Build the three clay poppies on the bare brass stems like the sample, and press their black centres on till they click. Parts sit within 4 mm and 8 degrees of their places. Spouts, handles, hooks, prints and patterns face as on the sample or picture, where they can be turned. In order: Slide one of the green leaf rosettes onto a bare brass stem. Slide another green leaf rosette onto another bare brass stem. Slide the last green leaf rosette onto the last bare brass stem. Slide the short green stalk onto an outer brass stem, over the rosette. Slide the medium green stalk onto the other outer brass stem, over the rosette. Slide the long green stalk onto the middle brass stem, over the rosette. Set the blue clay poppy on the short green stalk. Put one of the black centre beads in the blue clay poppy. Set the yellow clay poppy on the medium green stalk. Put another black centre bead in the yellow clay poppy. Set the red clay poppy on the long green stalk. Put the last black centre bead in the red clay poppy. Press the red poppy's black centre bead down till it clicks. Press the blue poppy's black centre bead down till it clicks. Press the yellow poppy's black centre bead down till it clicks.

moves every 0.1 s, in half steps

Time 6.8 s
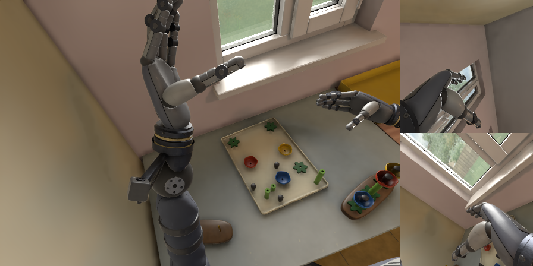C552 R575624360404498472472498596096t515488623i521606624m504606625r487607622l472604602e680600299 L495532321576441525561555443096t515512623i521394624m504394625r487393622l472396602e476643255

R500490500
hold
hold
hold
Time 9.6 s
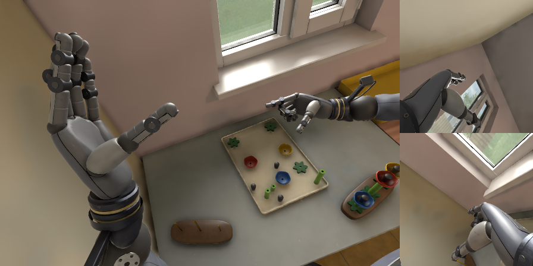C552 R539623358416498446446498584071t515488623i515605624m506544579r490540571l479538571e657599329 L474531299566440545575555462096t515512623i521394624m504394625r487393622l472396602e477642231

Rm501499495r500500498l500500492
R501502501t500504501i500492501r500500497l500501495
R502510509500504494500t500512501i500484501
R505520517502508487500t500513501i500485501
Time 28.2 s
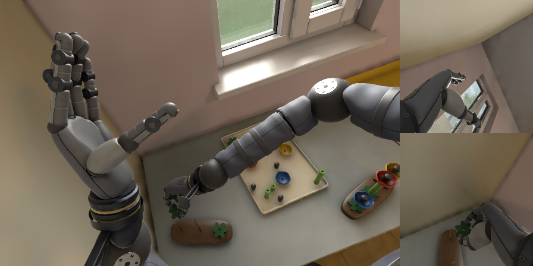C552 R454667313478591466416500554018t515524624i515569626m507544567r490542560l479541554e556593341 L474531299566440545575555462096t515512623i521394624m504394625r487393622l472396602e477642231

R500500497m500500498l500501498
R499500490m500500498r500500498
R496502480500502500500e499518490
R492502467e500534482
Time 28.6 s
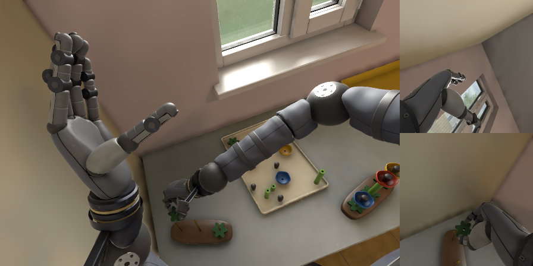C552 R453667310478591466416500555018t515524624i515569626m507544565r490542558l478541552e556595340 L474531299566440545575555462096t515512623i521394624m504394625r487393622l472396602e477642231

R492504461500504500500e500542476
R495508470e500536479
R497512484e502528485
R499508496
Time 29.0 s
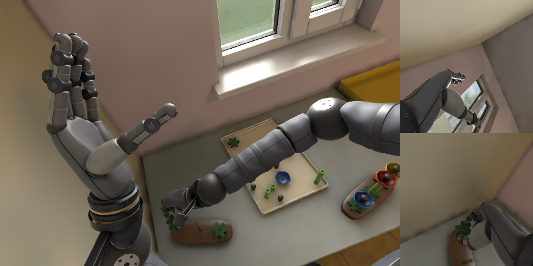C552 R452669305477591466417500556018t515524624i515569626m507544565r490542557l478541552e556603336 L474531299566440545575555462096t515512623i521394624m504394625r487393622l472396602e477642231

hold
R500500500
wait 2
R501502499
R500506500e505516493
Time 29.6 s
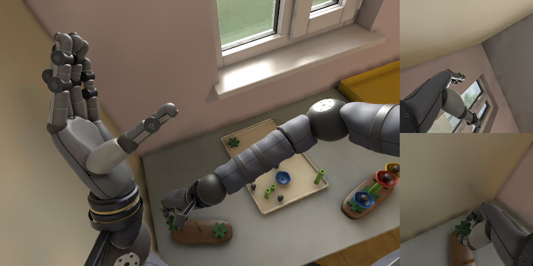C552 R452669305477591466417500556018t515524624i515569626m507544565r490542557l478541552e556603335 L474531299566440545575555462096t515512623i521394624m504394625r487393622l472396602e477642231

R500508500e508522491
R500510500e508520491
Re503510495
hold
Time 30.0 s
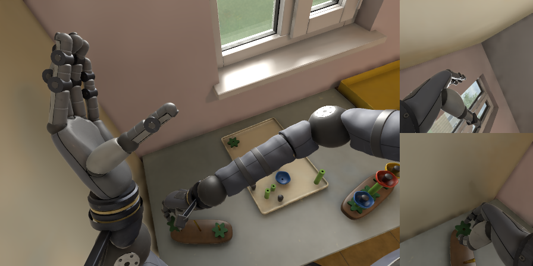C552 R452671304477591466417500556018t515524624i515569626m507544565r490542557l478541552e557607334 L474531299566440545575555462096t515512623i521394624m504394625r487393622l472396602e477642231

hold
hold
R500508500
R500520500e506522486
R501538499e510538475
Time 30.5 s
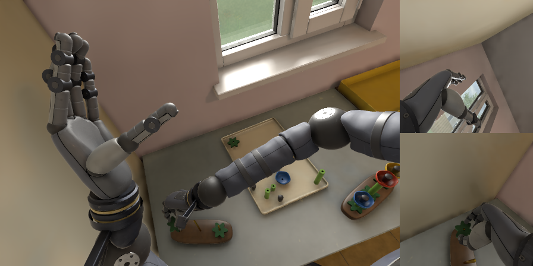C552 R452673304477591466417500556018t515524624i515569626m507544565r490542557l478541552e558609332 L474531299566440545575555462096t515512623i521394624m504394625r487393622l472396602e477642231

R500550500e509544468
R500558500e505542463
R500558500
R501550501501502501500
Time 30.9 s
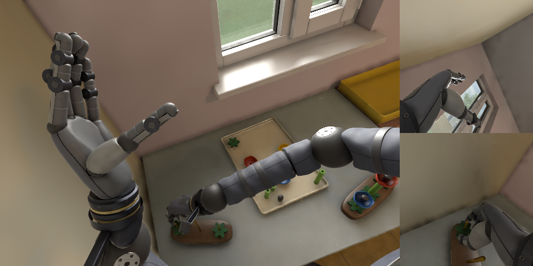C552 R452685304477591466417500556018t515524624i515569626m507544565r490542557l478541552e558617325 L474531299566440545575555462096t515512623i521394624m504394625r487393622l472396602e477642231

R500538500
R500528500
R500520500t501505499i501494498
Rt500502500i500498500
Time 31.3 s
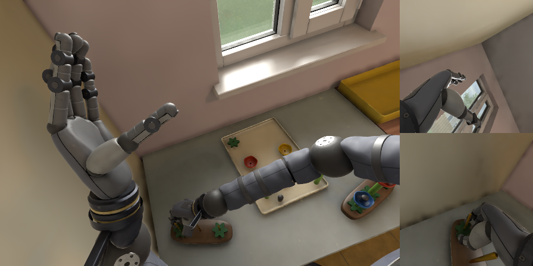C552 R452691305477591466417500556018t515524624i515569626m507544565r490542557l478541552e558620321 L474531299566440545575555462096t515512623i521394624m504394625r487393622l472396602e477642231

Rt500499500i500501500
Rt500498500i500502500
Rt500497500i500503500
Rt500496500i500504500
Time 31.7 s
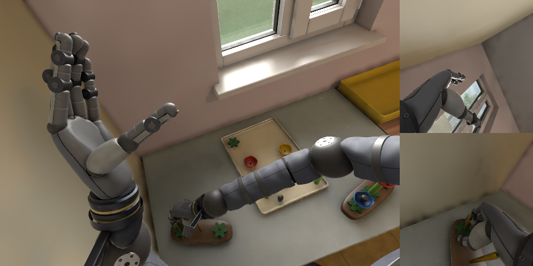C552 R452692305477591466417499556021t515522624i515572626m507544565r490542557l478541552e558620321 L474531299566440545575555462096t515512623i521394624m504394625r487393622l472396602e477642231

Rt499496500
R501500499t500498500i500502500m500500502r500499502l500499501
Rm500499505r500500503l501498503
Rm499500506r500499504l501498503
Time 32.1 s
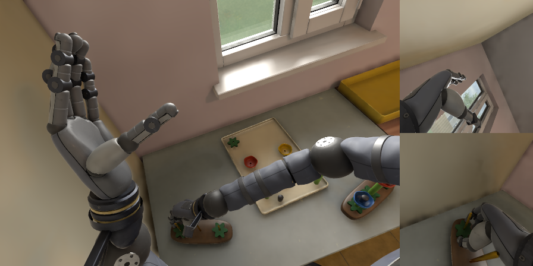C552 R452692304477591466417499556026t515519624i515575626m507544567r490541559l478540554e558620321 L474531299566440545575555462096t515512623i521394624m504394625r487393622l472396602e477642231

Rm499500506l500499505
Rm500500504r500500502l500500504
Rt500501500i500499500m500500502r500500502
R500498500m500500502l500500502
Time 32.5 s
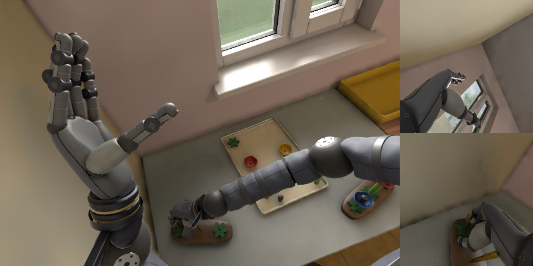C552 R452692304477591466417499556025t515519624i515575626m506544573r490541563l479539559e558620321 L474531299566440545575555462096t515512623i521394624m504394625r487393622l472396602e477642231

R500484500r500500502
R500464500r500500502
R500436500e506476534
R500414503r500499501
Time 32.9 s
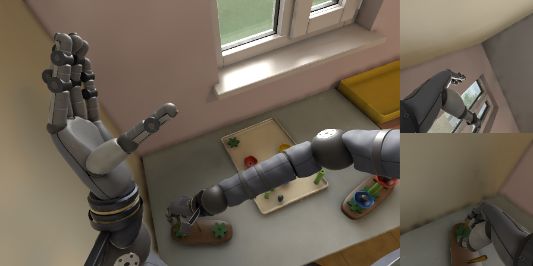C552 R452682304476591467417499556024t515519624i515574626m506543574r490541565l478539560e559618325 L474531299566440545575555462096t515512623i521394624m504394625r487393622l472396602e477642231

R504400504
R509398513t500499500i500501500
R523414535499508499500e524464548
R540442561500518497500e541474546
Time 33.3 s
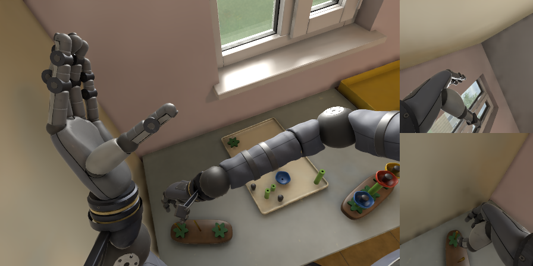C552 R454664308476591467419499558025t515519624i515575626m506543574r490540566l478539560e562610335 L474531299566440545575555462096t515512623i521394624m504394625r487393622l472396602e477642231

R552482580500524497500e554494537
R556512587500526500500e561508526
R558528590500526500500e561512521
R557530588501526499500e557510516
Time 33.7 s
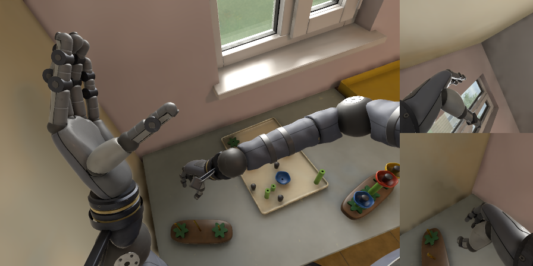C552 R467664329470592473433500574026t515519624i515575626m506543574r490540566l478539560e575610342 L474531299566441545575555462096t515512623i521394624m504394625r487393622l472396602e477642231

R557534588500526497500e553510512
R557532588500526497500e550508509
R557532588501526499500e549508507
R557532588501526499500e545506506
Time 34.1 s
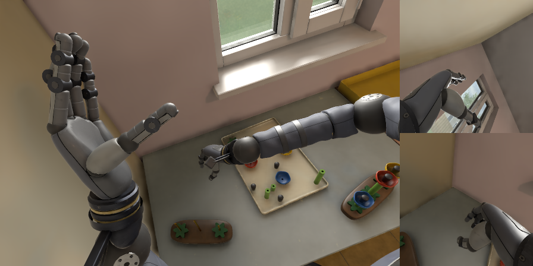C552 R480671348467592480449500586026t515519624i515575626m506543574r490540566l478539560e586612344 L474531299566440545575555462096t515512623i521394624m504394625r487393622l472396602e477642231

R556530590501526499500e539506505
R557530588501526499500e535504504
R557532588500528497500e531504502
R557530588500526497500e525502502
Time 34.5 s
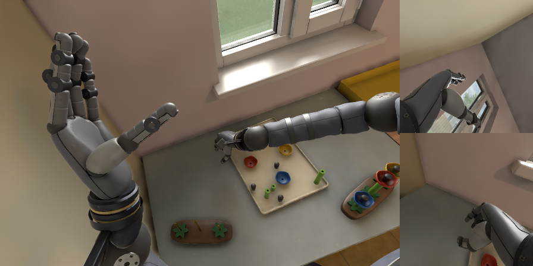C552 R492678368465593487467501594026t515519624i515575626m506543574r490540566l478539560e594613345 L474531299566440545575555462096t515512623i521394624m504394625r487393622l472396602e477642231

R557532588501526499500e521504500
R556530587501526499500e517502498
R553528584501526499500e510502499
R548526575501524499500
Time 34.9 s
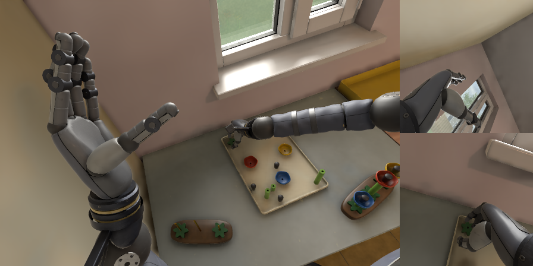C552 R504684387464593494485500599026t515519624i515575626m506543574r490540566l478539560e598613345 L474531299566440545575555462096t515512623i521394624m504394625r487393622l472396602e477642231

R536520556501518499500
R523512538501510499500
R510506518
R504502504500502500500
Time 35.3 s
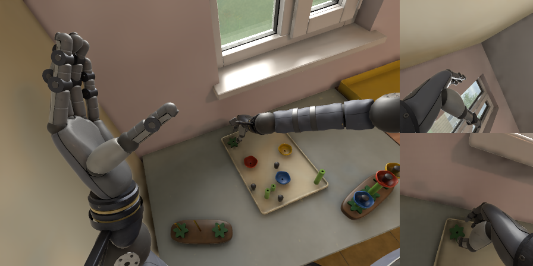C552 R508687394464593497492500600026t515519624i515575626m506543574r490540566l478539560e598614344 L474531299566440545575555462096t515512623i521394624m504394625r487393622l472396602e477642231

hold
hold
R493512498
R486526496
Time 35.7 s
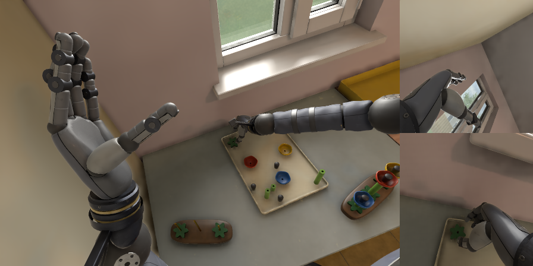C552 R507689394464593497492500600026t515519624i515575626m506543574r490540566l478539560e598614344 L474531299566440545575555462096t515512623i521394624m504394625r487393622l472396602e477642231

R482534495
R485536498t500504500i500495500
R490532498t500505500i500494500
R497524500t500505500i500494500
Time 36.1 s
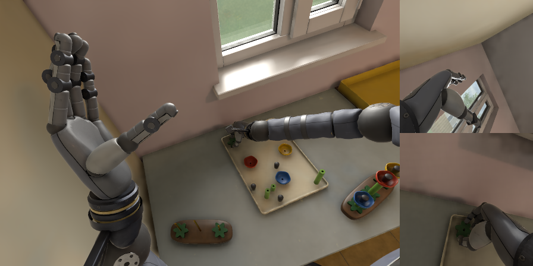C552 R504696393464593497492500600020t515522624i515571626m506543574r490540566l478539560e591618341 L474531299566440545575555462096t515512623i521394624m504394625r487393622l472396602e477642231

R501514499t500504500i500494500
Rt500503499i500496499
Rt500507499i501492498m500500498r500501498l501500498
Rm500500497
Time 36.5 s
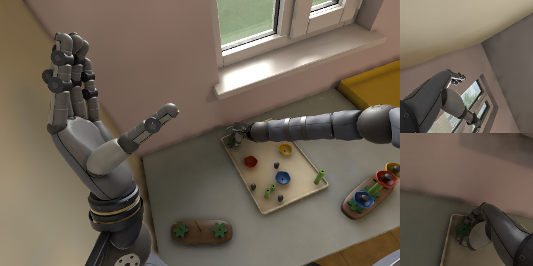C552 R504696393464593498492500600019t516523624i515569625m506544573r490540564l479539559e591618340 L474531298566440545575555462096t515512623i521394624m504394625r487393622l472396602e477642231

Rt499508499i500492499m500500497r500500497l501500497
Rm500500497r499500497
hold
Ri501492498m500500498l500501499
R503506500
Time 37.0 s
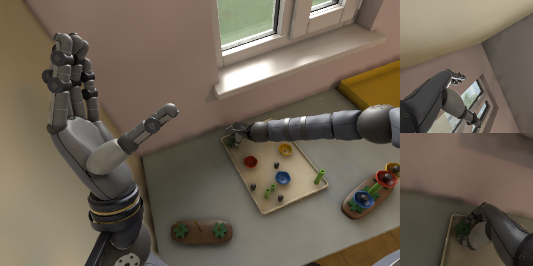C552 R504696393464593497492500600018t516523624i515569626m506544569r490540561l479539556e591618340 L474531298566440545575555462096t515512623i521394624m504394625r487393622l472396602e477642231

R503494500
R501478499e511486512
R496454493t499508498l500500499e519480518
R490438480500496500500t500508498i501492498m500500499r500501499e526478520
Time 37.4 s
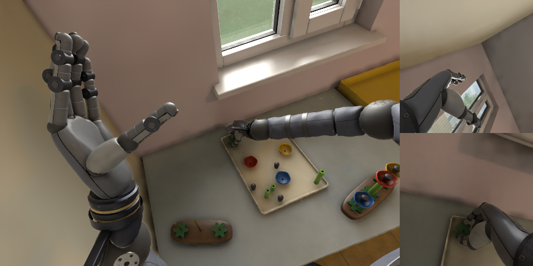C552 R504691393464593497492500600011t515528624i516564624m506544569r490541561l479540556e593616342 L474531299566441545575555462096t515512623i521394624m504394625r487393622l472396602e477642231

R482444452500484500500t501505499i501495499m500501498r500501498l500501498
R472458429500474500500t501503499i500496499m500500497r500501497l501501498
R470472433500476500500t500499502i499501502m500500507r500499506l501499505
R485486465t500499502i499502502
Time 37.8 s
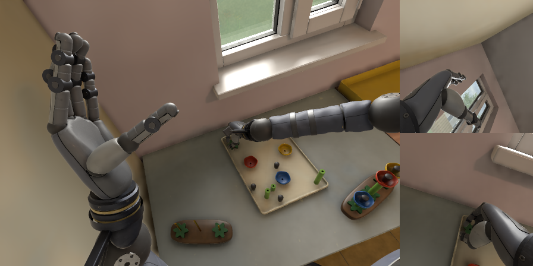C552 R500682381465593493480500598004t515532622i516559623m506544566r490541559l479541554e597614345 L474531299566440545575555462096t515512623i521394624m504394625r487393622l472396602e477642231

R496498493500496500500t500500501i500500501
Rt500504500i500496500
R500500500t500505500i500496500
Ri501496500
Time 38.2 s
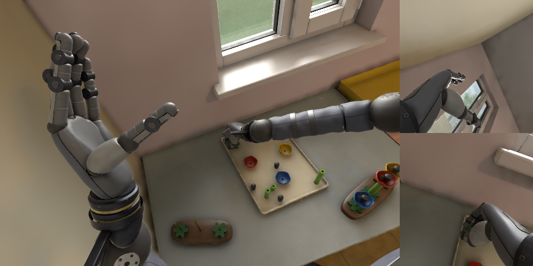C552 R499681379465593492477500597002t515534624i516559625m506544574r490540566l479539560e598614345 L474531299566440545575555462096t515512623i521394624m504394625r487393622l472396602e477642231

Rt500504500i501495500
Rt500504500
Rt500504500i500495500
Rt499500500i500498500
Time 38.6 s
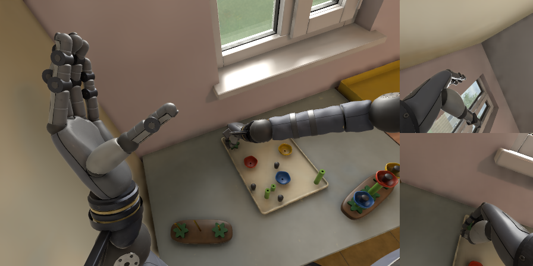C552 R499681379465593492477500597000t515539624i516554626m506544574r490540566l479539560e598614345 L474531299566440545575555462096t515512623i521394624m504394625r487393622l472396602e477642231

R507504507500504500500t500489500i499512500
R516508518500508500500t500480500i498524500
R528516534500516500500t500482500i499520500
R540522548500524500500
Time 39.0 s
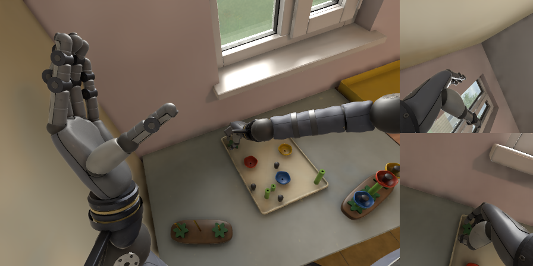C552 R502683383465593494483500599021t515522625i515573626m506544574r490540566l479539560e598614344 L474531299566440545575555462096t515512623i521394624m504394625r487393622l472396602e477642231

R538522546499524499500
R529516536499518499500t500499500
R516508518500510500500
R505502506
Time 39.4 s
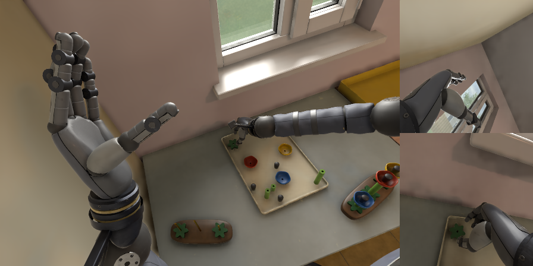C552 R508687391465593498496500600026t515518624i515575626m506544574r490540566l479539560e599616343 L474531299566440545575555462096t515512623i521394624m504394625r487393622l472396602e477642231

R501500501
hold
hold
R494508500500496500500
R486520499500490500500
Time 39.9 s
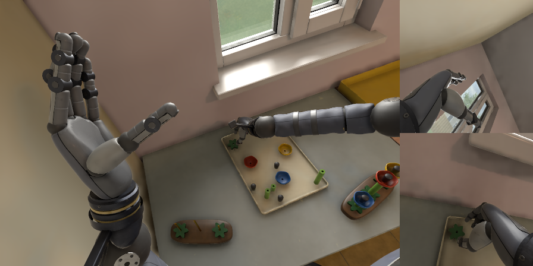C552 R508687391464593498495500600026t515518624i515575626m506544574r490540566l479539560e599616343 L474531299566440545575555462096t515512623i521394624m504394625r487393622l472396602e477642231

R483532499500488500500e476500497
R483536499501488499500t500502500i500497500
R489534499500492500500t500506500i500494500
R494530500500496500500i500494500
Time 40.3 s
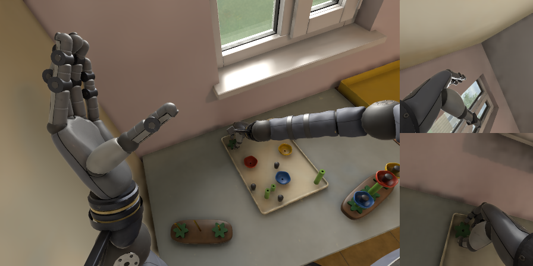C552 R504695391465594495487500599022t515521624i515572626m506544574r490540566l479539560e593617341 L474531299566440545575555462096t515512623i521394624m504394625r487393622l472396602e477642231

R500518500t500505500i500493500
R501508499t500501500i500497499
Rt500507499i501491498m500500498r500500499l500500499
Rt500508498i501491497m500500497r500500497l500500498
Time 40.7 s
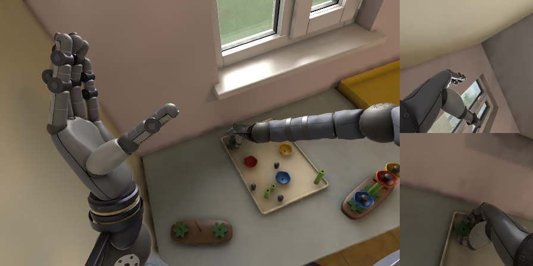C552 R504696391465593495487500599019t516523625i515569626m506544574r490540566l479539559e592618341 L474531298566440545575555462096t515512623i521394624m504394625r487393622l472396602e477642231

Rt500510498i501489498m500500497l500500497
Rt500511498i501489498m500500497r500500497
Rm500500497r500500497l501501498
Rt499512497i501487497m500500497r500500497l501501498
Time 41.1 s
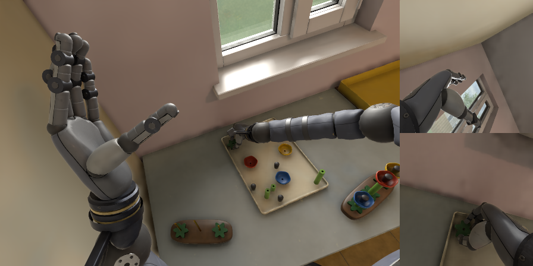C552 R504696391465593495487500599018t516523624i515569626m507544570r490540562l479540556e592618341 L474531298566440545575555462096t515512623i521394624m504394625r487393622l472396602e477642231

R500500500500500500500
Rm500500497r500501498l500500498
R501502501
Rt500507499i501493498l500501499
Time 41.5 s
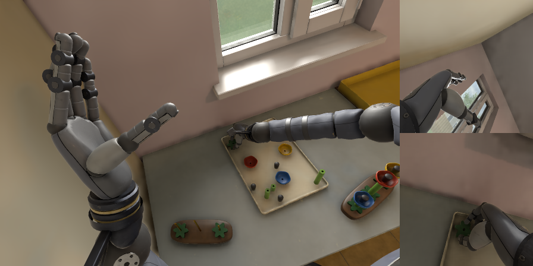C552 R504696391465593495487500599018t515523624i515568625m507544566r490541559l479540554e592618341 L474531299566440545575555462096t515512623i521394624m504394625r487393622l472396602e477642231

hold
R500500500m500500501r500500501l500500501
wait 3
R500502500t500505499i501496499m500500501
R501506499t500501500i500499500m500500501
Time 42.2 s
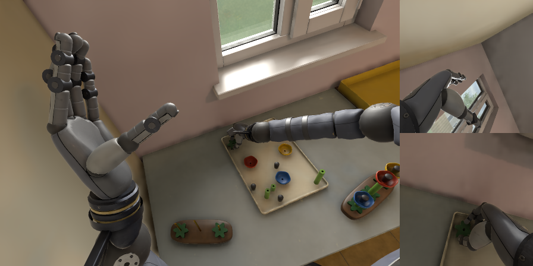C552 R504696391465593495487500599018t515523624i515569625m507544567r490541560l478540554e592618341 L474531299566440545575555462096t515512623i521394624m504394625r487393622l472396602e477642231

R501510499t500499500i500501500m500500499
R503508500t500497500i500502500m500500499
Ri500502500
hold
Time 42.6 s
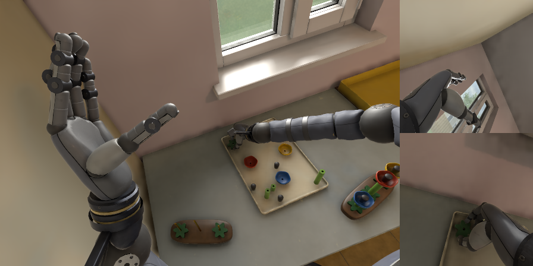C552 R504696391464593495487500599021t516521624i515571625m507544567r490541560l478540554e592618340 L474531298566440545575555462096t515512623i521394624m504394625r487393622l472396602e477642231

R500504500t499498500
hold
Rt499504500i500496500m500500508r500499506l501499505
hold
Ri500495500
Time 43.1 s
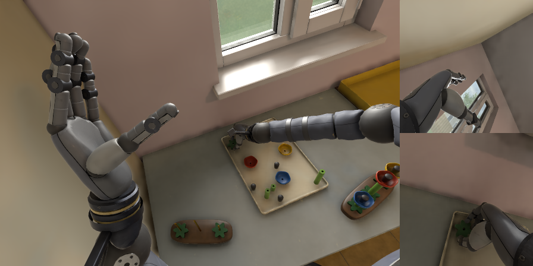C552 R504697391465593495487500599021t515521624i515570626m507543573r490540565l479539558e592618341 L474531298566440545575555462096t515512623i521394624m504394625r487393622l472396602e477642231

Rt500504499i501495499m499500501
Rt501510498i502490497m500500497r500501498l500500498
Rt501516497i502485496r500500497
Rm500500497r500500497l501500497
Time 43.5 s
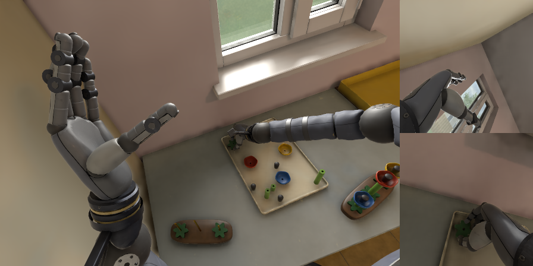C552 R504697391465593495487500599019t516522624i516568625m507544572r490540564l479539558e592618340 L474531299566440545575555462096t515512623i521394624m504394625r487393622l472396602e477642231

Rt501516497m500500497r500500497
Rm500500497r500500497l501501498
Rm500500497r500500497l500500498
hold
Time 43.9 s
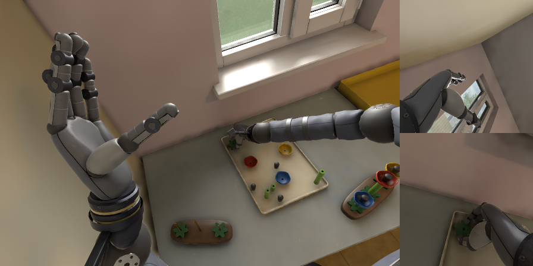C552 R504697391465593495487500599019t516522624i515568625m507544567r490540560l479540554e592618341 L474531299566440545575555462096t515512623i521394624m504394625r487393622l472396602e477642231

Rm500500497r500501497l500500498
hold
Rm500500497r500501498l500501498
hold
Rm500501498r499501499l500501499
R500498500
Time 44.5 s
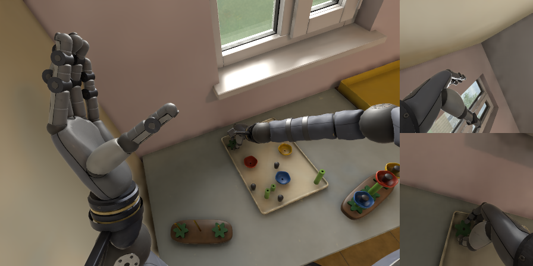C552 R504697391465593495487500599019t516522624i515568625m507544564r490541557l479541552e592618341 L474531299566440545575555462096t515512623i521394624m504394625r487393622l472396602e477642231

R500484500
R497462497t500512498i501490498r500501499l500501499
R492440485500496500500t500507499i501495499
R484436464500488500500i501494499
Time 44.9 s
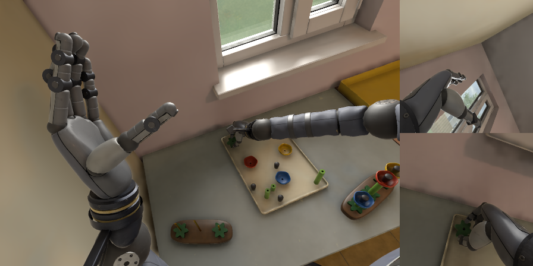C552 R504692390465594495486500599019t515523624i515569625m507545563r490542556l478542551e596616343 L474531299566440545575555462096t515512623i521394624m504394625r487393622l472396602e477642231

R473446436500478500500i501493499m500500501l501499501e519482515
R461460414500472500500e509486510
R459468405500468500500r500500501e501492507
R458470404500468500500e496494504
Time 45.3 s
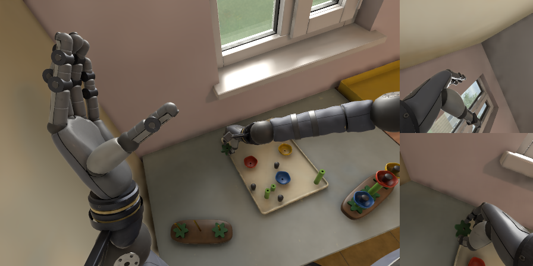C552 R497680373467594489467500594020t515522624i515569626m507545564r490542556l479541552e598613345 L474531299566440545575555462096t515512623i521394624m504394625r487393622l472396602e477642231

R459468405500468500500t501507499
R458466404499468499500
R458468404497468500500i501494499
R458468404499470501500e471492504
